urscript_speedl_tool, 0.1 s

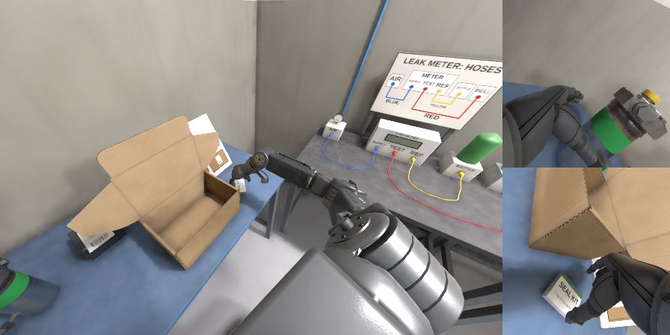R -53 576 525, -6 94 33, -99 0 -16, 50, tips 13 -3 104, 13 82 105, 5 37 62, -8 33 55, -18 33 50. L -612 525 33, -34 0 94, 94 0 34, 81, tips 13 19 99, 17 -98 99, 3 -98 100, -10 -99 97, -24 -96 80. Base. Head -39 43. Camera 647, 0 68 73, 100 0 0

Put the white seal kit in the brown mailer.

speedl(in_tool([0.002, 0.002, 0.029, 0.00, 0.00, 0.00]), a=5) # right
rq_move(99) # right
set_thumb([0.000, 0.000, 0.000]) # right
set_index([0.000, 0.000, 0.000]) # right
set_middle([0.000, 0.000, 0.000]) # right
set_ring([0.000, 0.000, 0.000]) # right
set_little([0.000, 0.000, 0.000]) # right
speedl(in_tool([0.000, 0.000, 0.000, 0.00, 0.00, 0.00]), a=5) # left
rq_move(0) # left
set_thumb([0.000, 0.000, 0.000]) # left
set_index([0.000, 0.000, 0.000]) # left
set_middle([0.000, 0.000, 0.000]) # left
set_ring([0.000, 0.000, 0.000]) # left
set_little([0.000, 0.000, 0.000]) # left
set_base([0.000, 0.000, 0.00])
set_head([0.00, 0.00])
